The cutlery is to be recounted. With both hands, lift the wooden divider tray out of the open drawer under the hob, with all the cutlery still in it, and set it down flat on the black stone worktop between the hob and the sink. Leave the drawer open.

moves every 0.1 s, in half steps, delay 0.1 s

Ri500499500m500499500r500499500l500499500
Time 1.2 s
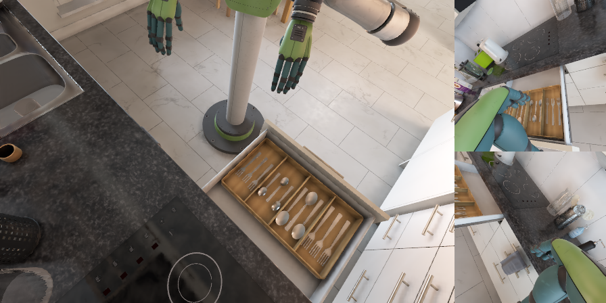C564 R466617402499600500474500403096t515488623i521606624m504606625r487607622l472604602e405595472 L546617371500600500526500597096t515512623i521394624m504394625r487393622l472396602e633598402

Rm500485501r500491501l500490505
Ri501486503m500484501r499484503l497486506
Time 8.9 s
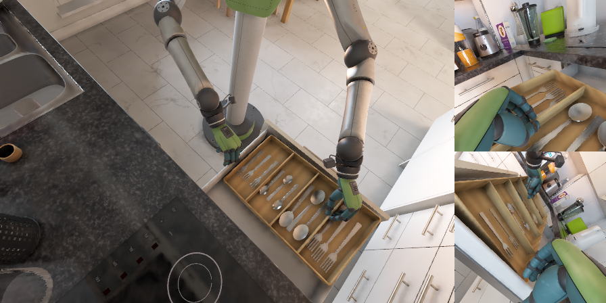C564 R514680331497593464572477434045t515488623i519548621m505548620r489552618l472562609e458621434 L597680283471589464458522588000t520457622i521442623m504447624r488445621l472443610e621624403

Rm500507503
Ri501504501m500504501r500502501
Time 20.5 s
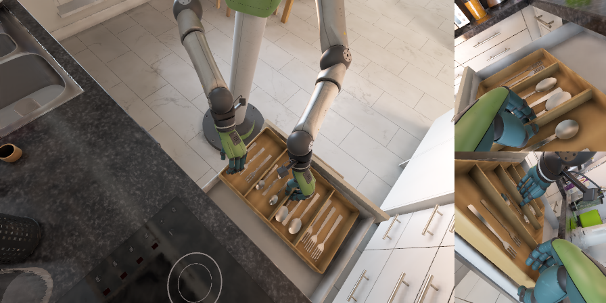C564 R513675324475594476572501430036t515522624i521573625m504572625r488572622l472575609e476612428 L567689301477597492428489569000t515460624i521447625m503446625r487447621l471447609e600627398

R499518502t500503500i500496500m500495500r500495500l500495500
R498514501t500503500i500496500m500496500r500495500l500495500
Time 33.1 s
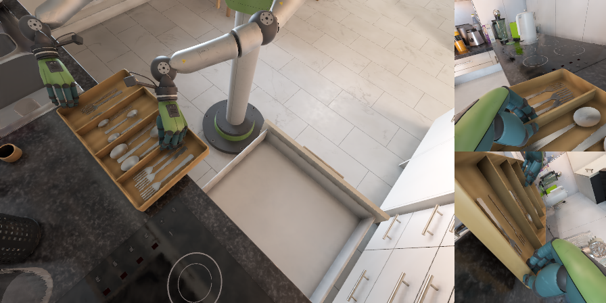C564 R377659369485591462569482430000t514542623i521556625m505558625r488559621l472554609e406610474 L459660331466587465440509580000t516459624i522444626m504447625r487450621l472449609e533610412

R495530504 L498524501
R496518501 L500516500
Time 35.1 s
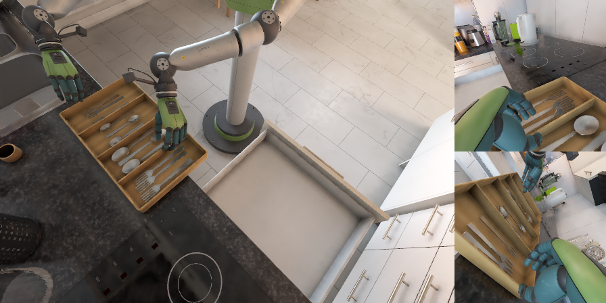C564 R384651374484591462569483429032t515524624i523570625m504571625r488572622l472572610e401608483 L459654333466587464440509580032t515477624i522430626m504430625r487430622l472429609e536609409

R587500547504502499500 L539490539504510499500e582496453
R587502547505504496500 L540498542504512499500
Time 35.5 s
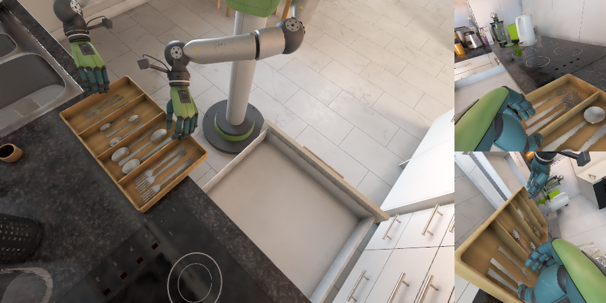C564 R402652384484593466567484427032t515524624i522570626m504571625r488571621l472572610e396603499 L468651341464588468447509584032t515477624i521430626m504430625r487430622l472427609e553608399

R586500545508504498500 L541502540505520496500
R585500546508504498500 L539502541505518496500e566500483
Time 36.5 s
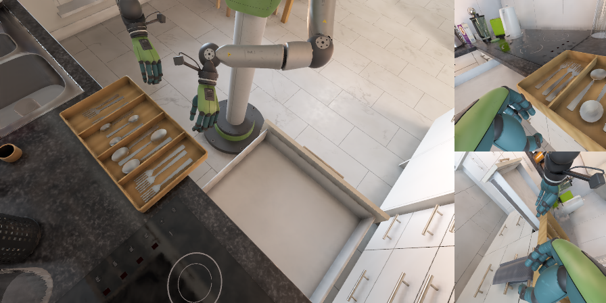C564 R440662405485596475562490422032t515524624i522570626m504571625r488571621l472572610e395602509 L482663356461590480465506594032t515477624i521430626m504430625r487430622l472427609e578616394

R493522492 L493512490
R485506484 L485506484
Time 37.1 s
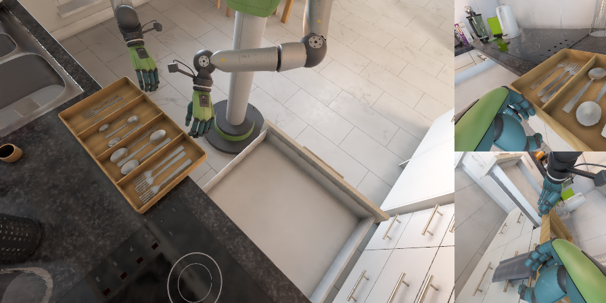C564 R435666400485596475562490422032t515524624i522570626m504571625r488571621l473572609e396604506 L477665351461590480465506594032t515477624i520431626m504430625r487430622l472427609e573616395

R469500467l499501500 L469500467
R469500467 L469500467i501498500
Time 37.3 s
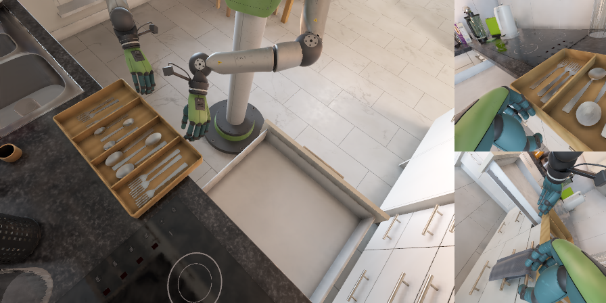C564 R431666396485596475562490423032t515524624i522570626m504571625r488571621l473572609e396604503 L473665347461590480465506594032t515477624i521431625m504430625r487430622l472427609e567616396

R468500468 L469498467e461488508
R468500468 L468498468
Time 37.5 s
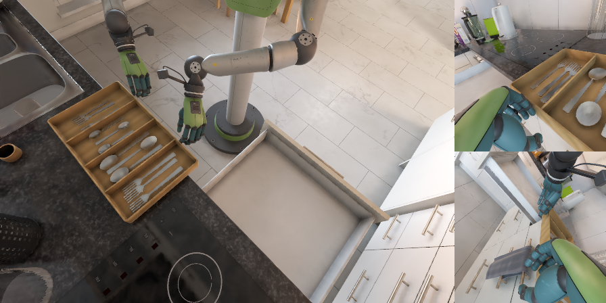C564 R429666393485596475562490423032t515524624i522570626m504571625r488571621l473572609e396604502 L470665344461590480465506594032t515477624i521431625m504430625r487430622l472427609e565616396

R468500468l498501499 L469498467
R469500467 L469500467i500498500
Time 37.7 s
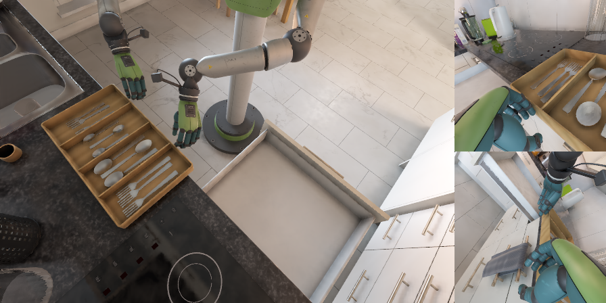C564 R425666390485596475562489423032t515524624i522570626m504571625r488571621l473573609e396604499 L467665341461590480465506594032t515477624i521430625m504430625r487430622l472427609e561614397

R469502467 L469500467
R469502467 L468498468
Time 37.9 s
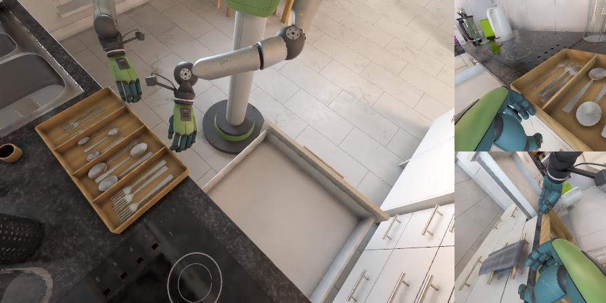C564 R421666385485596475562490423032t515524624i522570626m504571625r488571621l473573608e397606495 L463665336461590480466506594032t515477624i521430625m504430625r487430622l472427609e553614400

R470500469 L469498467
R470500469l498500501 L470498469
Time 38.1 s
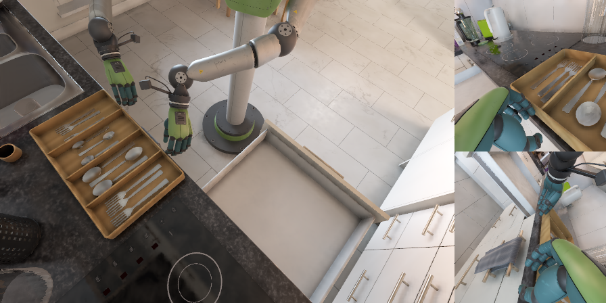C564 R418666382485596475562489423032t515524624i522570626m504571625r488571621l473573608e398606494 L460665334461590480466505594032t515477624i521430625m504430625r487430622l472427609e550613402

R477500478 L479500479
R488500489 L490500488498500501500
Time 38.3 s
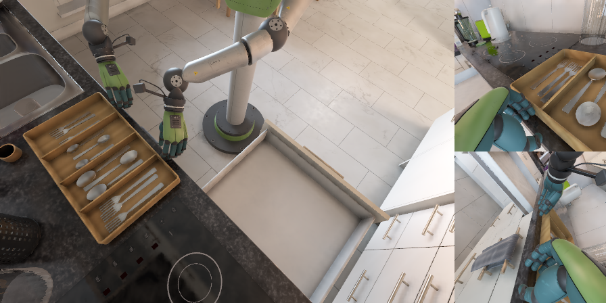C564 R415666379485596475562489423032t515524624i522570626m504571625r488571621l472573609e399607491 L457665331461590481466505594033t515477624i521429625m504430625r487430622l472427609e543612405

R501500502501500502500 L502498499i501499500
R511494509 L509494510
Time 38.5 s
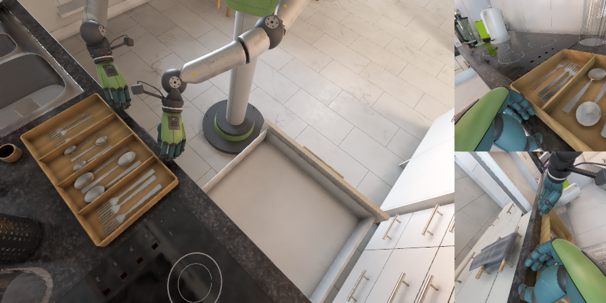C564 R414666379485596475562490423032t515524624i522570626m504571625r488571621l472573609e399607490 L456665330460590480466506594033t515477624i521429625m504430625r487430622l472427609e540612407

R520478519l500499500 L520480519i500501500
R524458526l501500500 L527460527e561484461
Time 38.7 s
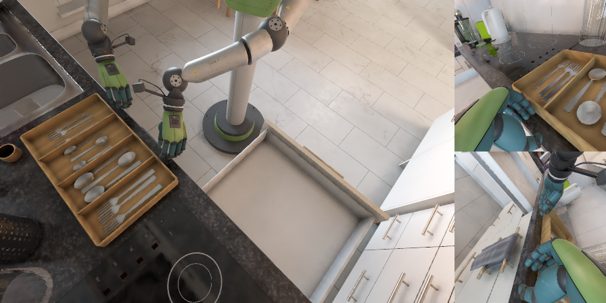C564 R417664381484596475563490423032t515524624i522570626m504571625r488571621l471573609e398606492 L458663332460590480466506594033t515477624i522429625m504430625r487430622l472427609e546612403

R528436531e488466529 L530438531
R530422531l501500500e488462529 L528424531
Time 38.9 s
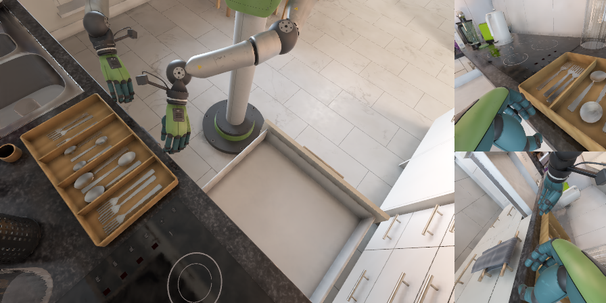C564 R419660383484596475562490423032t515524624i522570626m504571625r488571621l472573609e397605494 L461659335460589479465506594032t515477624i521430625m504430625r487430622l472427609e549611401

R526418526 L524418526
R521424521 L521422521
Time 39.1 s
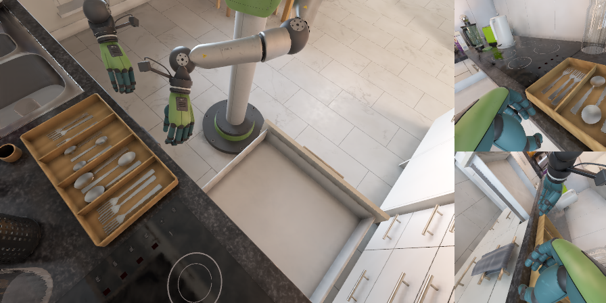C564 R422650387484595475562490423032t515524624i522570626m504571625r488571621l472573609e396600497 L464650338460589479466506594032t515477624i521430625m504430625r487430622l472427609e556607397

R512440513 L515438514
R509460508 L509460510
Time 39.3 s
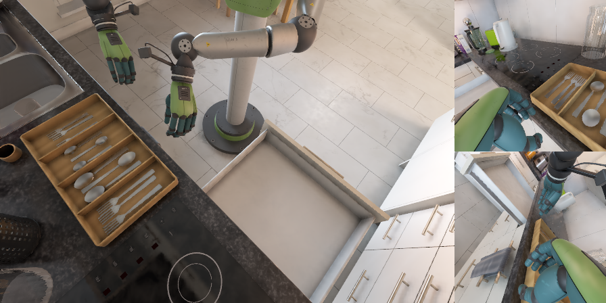C564 R424642389484595475562490423032t515524624i522570626m504571625r488571621l472573609e396598499 L466641340460589479466506594032t515477624i521430625m504430625r487430622l472427609e560604395

R503480503 L503482503
hold
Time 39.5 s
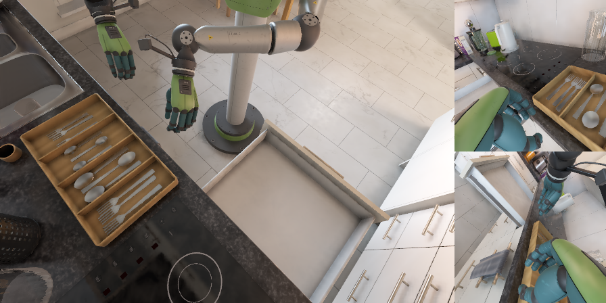C564 R425639389484596475562490423032t515524624i522570626m504571625r488571621l472573609e395596500 L467638341460589480466506594032t515477624i521430625m504430625r487430622l472427609e561602394

hold
L500500500
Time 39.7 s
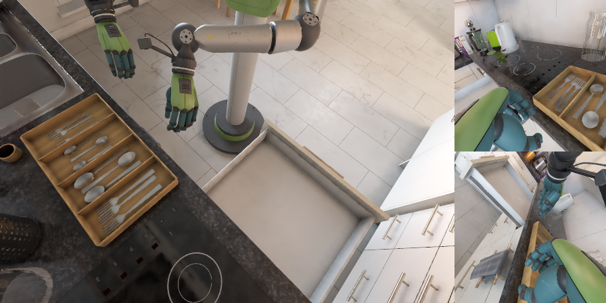C564 R425639390484596475562490423032t515524624i522570626m504571625r488571621l472573609e395596500 L467638341460590480466506594032t515477624i521430625m504430625r487430622l472427609e561601394

hold
hold
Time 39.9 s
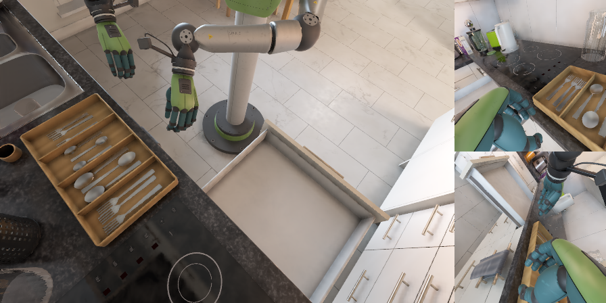C564 R425639390484596475562490423032t515524624i522570626m504571625r488571621l472573609e395596500 L467638341460590480466506594032t515477624i521430625m504430625r487430622l472427609e561601394

hold
hold
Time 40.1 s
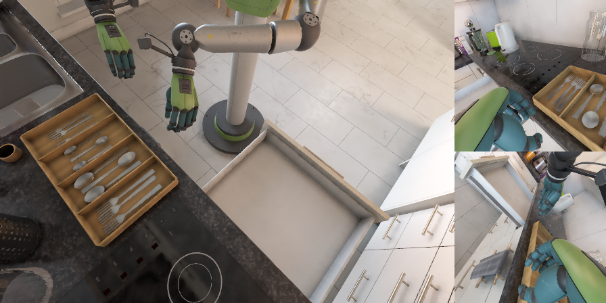C564 R425639389484596475562490423032t515524624i522570626m504571625r488571621l472573609e395596500 L467638341460590480466506594032t515477624i521430625m504430625r487430622l472427609e561601394

hold
hold
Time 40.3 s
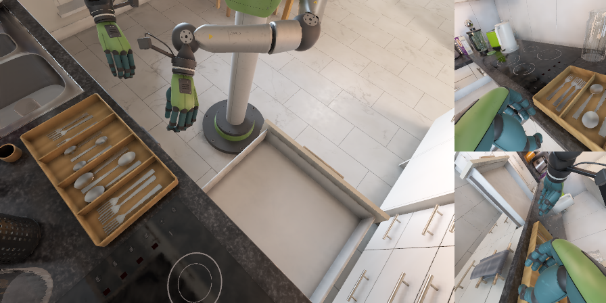C564 R425639389484596475562490423032t515524624i522570626m504571625r488571621l472573609e395596500 L467638341460590480466506594032t515477624i521430625m504430625r487430622l472427609e561601394

hold
hold
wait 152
done
